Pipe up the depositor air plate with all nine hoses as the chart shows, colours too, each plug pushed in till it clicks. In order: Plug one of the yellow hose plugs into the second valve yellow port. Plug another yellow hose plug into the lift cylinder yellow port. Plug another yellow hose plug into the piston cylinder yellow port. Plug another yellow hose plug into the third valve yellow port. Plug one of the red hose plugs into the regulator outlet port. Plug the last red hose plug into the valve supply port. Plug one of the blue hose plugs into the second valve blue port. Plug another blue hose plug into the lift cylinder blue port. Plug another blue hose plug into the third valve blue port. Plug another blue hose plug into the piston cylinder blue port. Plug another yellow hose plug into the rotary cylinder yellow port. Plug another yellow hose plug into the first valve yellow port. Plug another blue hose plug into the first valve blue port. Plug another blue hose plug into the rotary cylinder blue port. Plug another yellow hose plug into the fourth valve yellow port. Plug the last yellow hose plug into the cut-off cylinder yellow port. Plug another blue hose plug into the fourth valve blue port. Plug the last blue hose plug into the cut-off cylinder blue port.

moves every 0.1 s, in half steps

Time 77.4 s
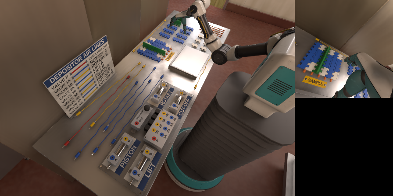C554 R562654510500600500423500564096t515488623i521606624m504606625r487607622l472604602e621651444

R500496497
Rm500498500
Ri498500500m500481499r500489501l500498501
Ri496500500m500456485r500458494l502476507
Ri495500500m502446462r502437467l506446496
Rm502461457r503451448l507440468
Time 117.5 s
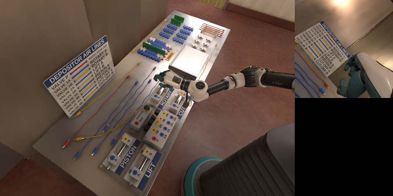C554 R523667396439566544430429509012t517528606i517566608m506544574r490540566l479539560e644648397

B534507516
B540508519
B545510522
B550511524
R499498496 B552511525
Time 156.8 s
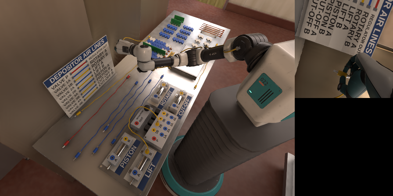C554 R471659456487539591401498487003t519534606i518558608m507545564r490543556l478542551e577654435

B536546520
B539551521
B542554523
B543556524
B544557524
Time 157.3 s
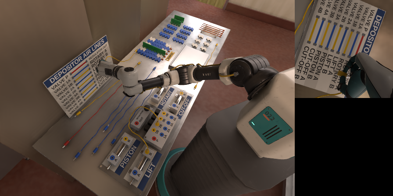C554 R453659410480538590402498479003t519534606i518558608m507545564r490543556l478542551e561654400

B543556523
B541553523
B538549521
B534544519
B529537516
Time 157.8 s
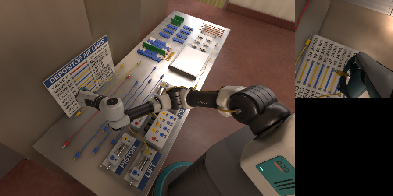C554 R438659366474538589404499472003t519534606i518558608m507545564r490543556l478542551e547654364

B524530513
B518522509
B510513506
hold
hold
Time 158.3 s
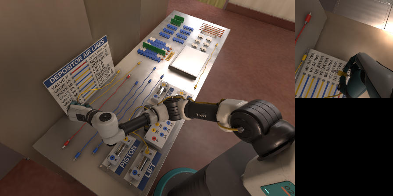C554 R434659352471538588405498470003t519534606i518558608m507545564r490543556l478542551e542653350

R504496502
hold
hold
hold
hold
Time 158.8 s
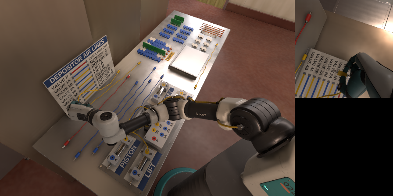C554 R435659352471538588405498470003t519534606i518558608m507545564r490543556l478542551e542654349

hold
hold
hold
hold
hold
R537502483
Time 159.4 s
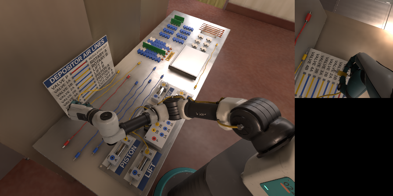C554 R435659352471538588405498470003t519534606i518558608m507545564r490543556l478542551e542654349

R573510468
R607516455
R617516450t499505498i501494497
R622514448t499506497i501493496m500500499
R624512448t500507497i502492496
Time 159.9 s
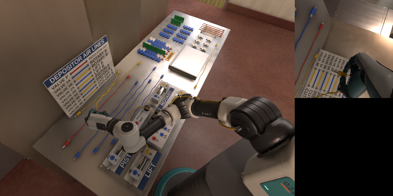C554 R457662343471538588405498469003t518534606i518557608m507545563r490543556l478542551e556658353

R624510448t501508496r499500499
R622514448t501509496i502491495
R607538455t501510496
R585562463
R551582476t501510495
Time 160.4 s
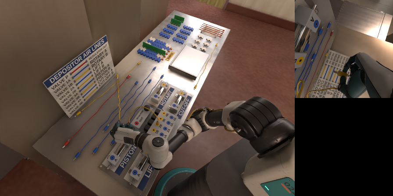C554 R483670332471538588405498469002t518534606i519557608m507545563r489543556l478542551e581670342

R524584487
R504576496t501508496i501492496r500501500
R500558498t500505497i500495497
R500532498t500504498i500496498
hold
